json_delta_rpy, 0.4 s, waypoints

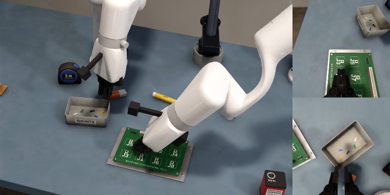R 294 -305 87, 14 -10 -98, -62 -78 0, 12. L 476 -182 61, -11 -57 -82, -98 18 0, 1. Camera 1351 -144 996, -75 -3 -66, -8 100 4

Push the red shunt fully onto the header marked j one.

{"right": {"position": {"x": 0.2, "y": -0.2, "z": 0.2}}, "left": {"position": {"x": -3.5, "y": 1.5, "z": -2.5}, "grip": 0.00}}
